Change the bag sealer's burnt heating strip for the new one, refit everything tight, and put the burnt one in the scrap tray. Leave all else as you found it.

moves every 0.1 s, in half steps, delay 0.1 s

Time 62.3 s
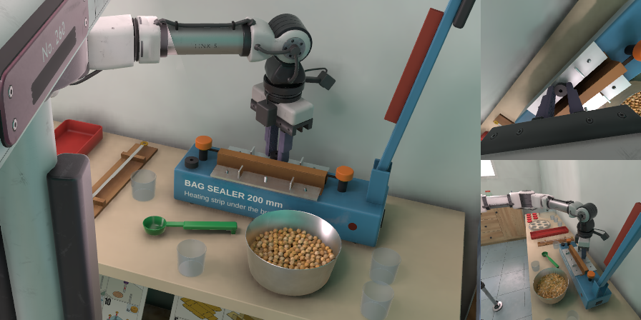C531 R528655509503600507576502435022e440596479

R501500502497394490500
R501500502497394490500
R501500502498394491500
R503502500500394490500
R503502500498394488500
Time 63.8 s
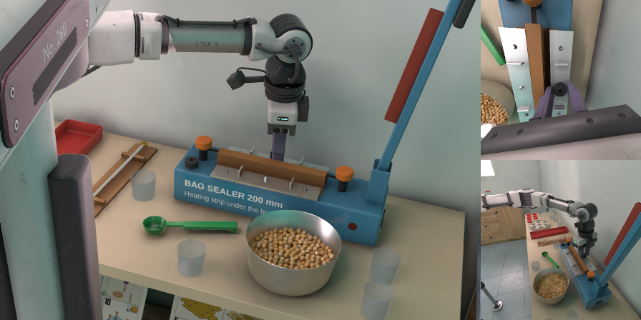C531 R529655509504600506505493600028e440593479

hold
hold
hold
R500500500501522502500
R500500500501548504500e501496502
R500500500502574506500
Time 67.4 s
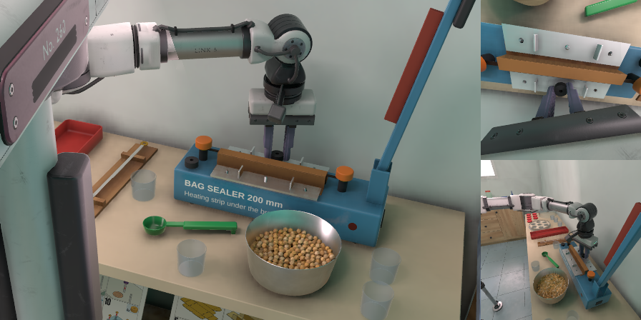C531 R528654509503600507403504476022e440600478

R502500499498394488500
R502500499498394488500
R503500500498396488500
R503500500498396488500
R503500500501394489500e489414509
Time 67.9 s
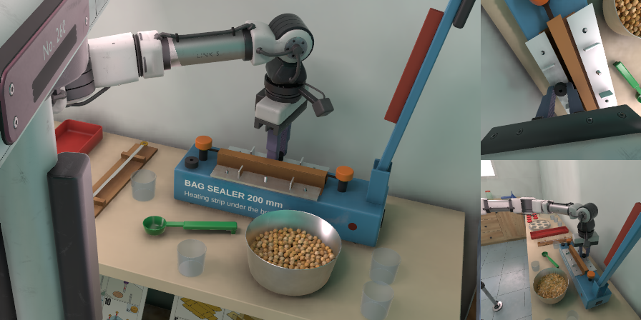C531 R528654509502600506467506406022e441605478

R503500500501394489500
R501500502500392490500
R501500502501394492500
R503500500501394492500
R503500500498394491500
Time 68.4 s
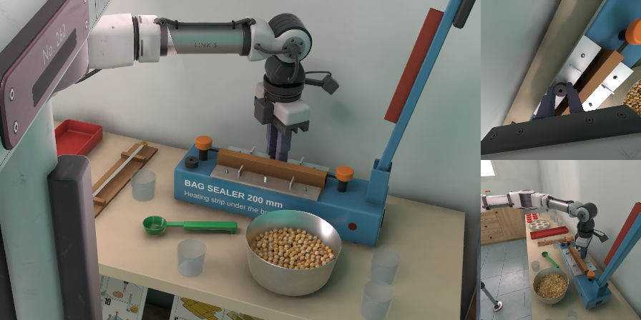C531 R528654509503600506554504416022e440595479

R501500502498394491500
R501500502498394491500
R501500502498396491500
R501500502498396488500
R501500502498394488500
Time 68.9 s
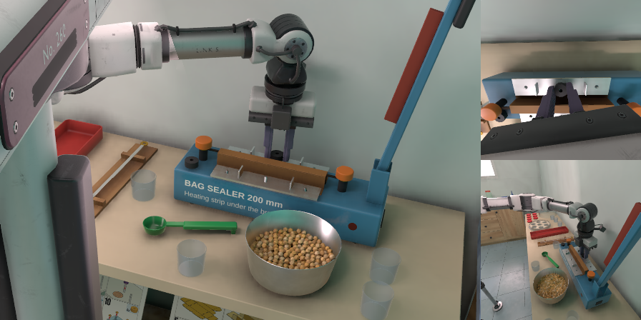C531 R528654509502600507600497509022e440600478

R501500502498394488500
R501500502498394488500
R501500502500394487500
R501500502501398489500e488418507
R501500502501416492500e489404509
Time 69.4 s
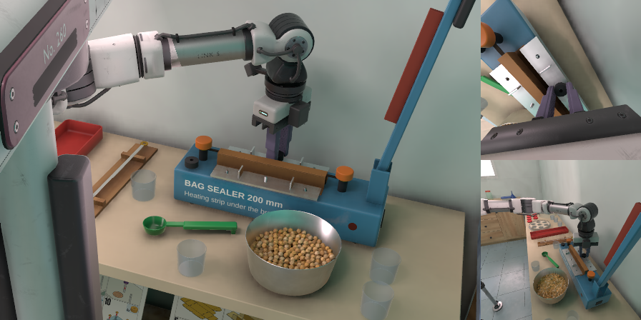C531 R528654509503600506546494589022e440597479

R498500501502438493510
R500500500502462496506
R500500500503480497500
R500500500503492497500
hold
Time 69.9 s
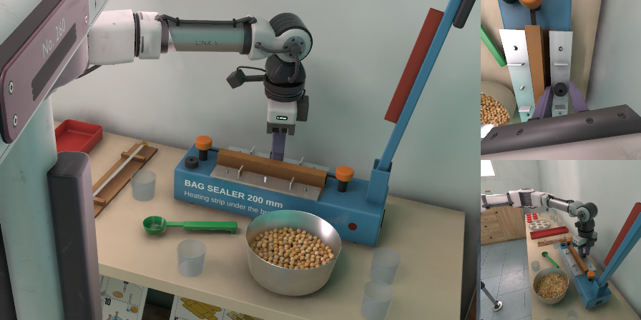C531 R529654509503600507505493600028e440593479

hold
hold
hold
R500500500500522503500
R500500500501548504500e503496500
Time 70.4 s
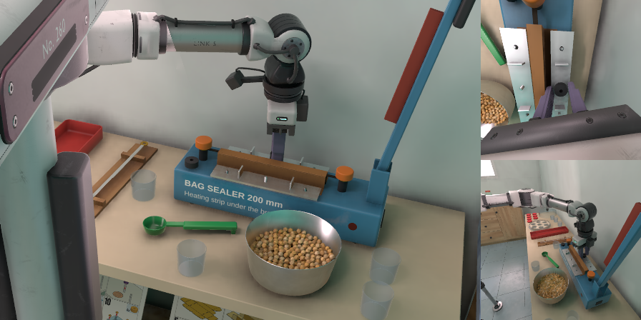C531 R528654509504600507507493600028e439593479

R500500500502574506500
R500500500502594506500
R500502500502604506500
R500500500502606509500
R500498500502606509500
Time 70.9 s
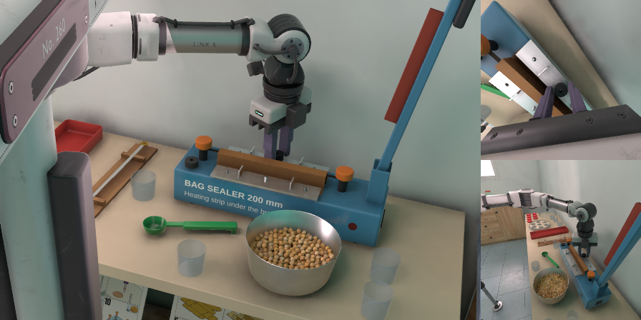C531 R528655509504600507583493556028e439594479

R503500500503604507500
R501500502503604507500
R500500500502606509500
R500500500502606509500
R500500500502606506500
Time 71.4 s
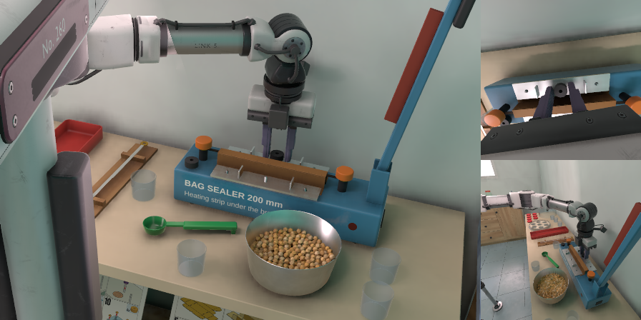C531 R529654509504600507592499461028e440595479

R500500500502606506500
R500500500503606507500
R500500500503606507500
R500500500502604509500
R500500500502604509500
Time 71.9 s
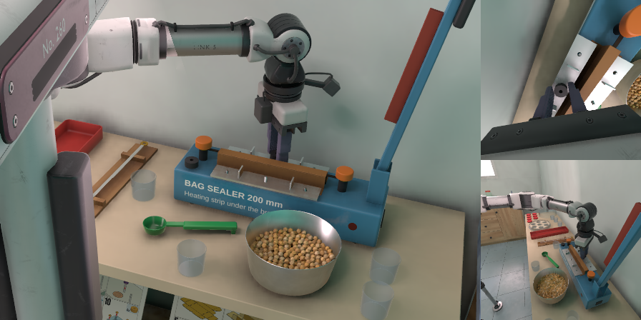C531 R529654509504600507517506402028e440597479

R500500500503606507500
R500500500503606507500
R500500500503606507500
R500500500503606507500
R500500500503606507500
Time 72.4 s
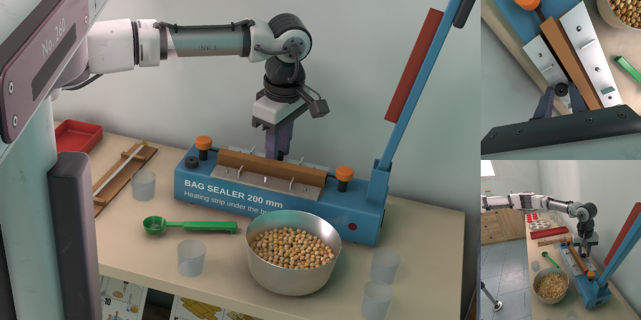C531 R529654509504600507426508433028e440597479

R500500500502604509500
R500500500501602507500
R500500500502584506500
R500500500503560503483
R500500500501538502500
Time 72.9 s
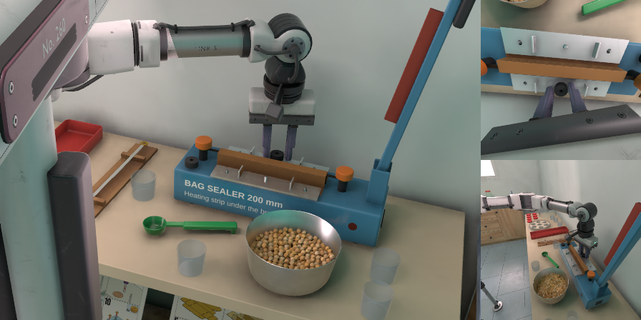C531 R529654509504600507400503509028e440598479

Re503442500
R500500500500486500500
R500498500500456497500
R500498500498426494500
R500498500498406491500
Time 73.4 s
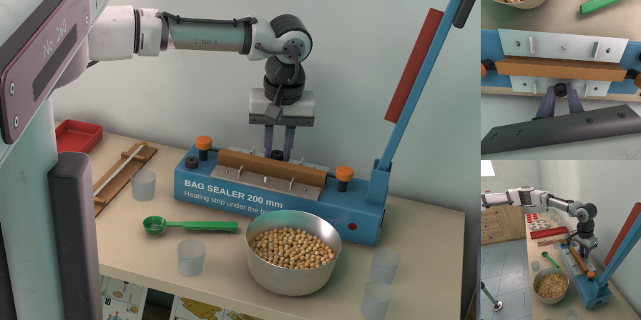C531 R528655509503600507401504485022e440591479

R502498499497396490500
R503498500498394488500
R503498500498394488500
R503498500500394487500
R501498502501394489500
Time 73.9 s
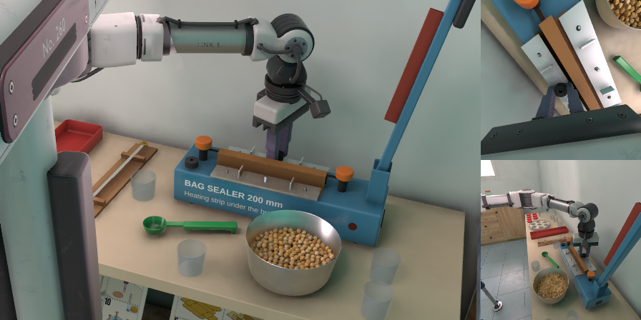C531 R528655509502600506459506409022e441595479

R501498502501396489500
R501498502501396489500
R501498502501394492500
R501498502501394492500
R501498502501394492500
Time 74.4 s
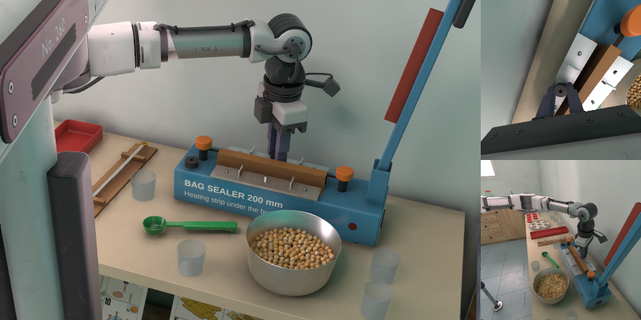C531 R528655509503600506545504411022e440598478

R501498502501394492500
R501498502498394491500
R501498502498394491500
R501498502498394491500
R501498502498394491500e492416506
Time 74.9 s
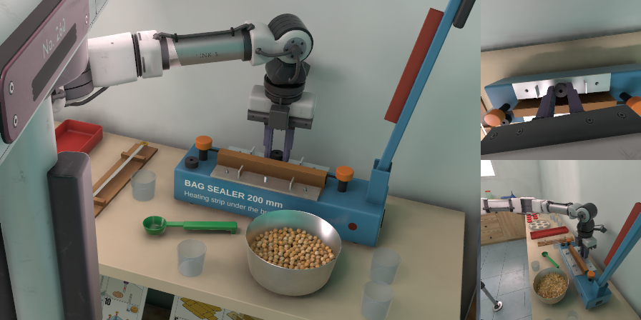C531 R528654509502600507600498500022e441604478

R501498502498396488500
R501498502498394488500
R501498502498394488500
R503498500500394487500
R501498502501398489500
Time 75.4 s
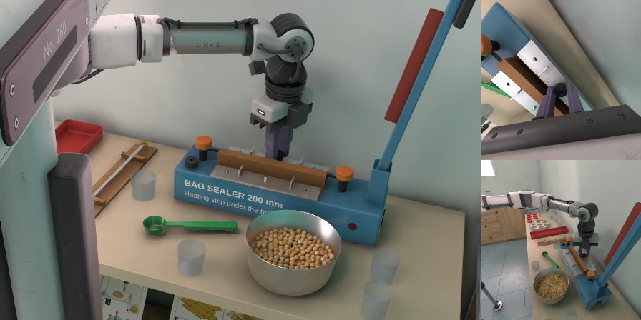C531 R528654509502600506554494584022e441595479

R501498502502416490500
R501498502502438493510e493468503
R501498502503462495506
R501498502502480496500
R501498502503492497500
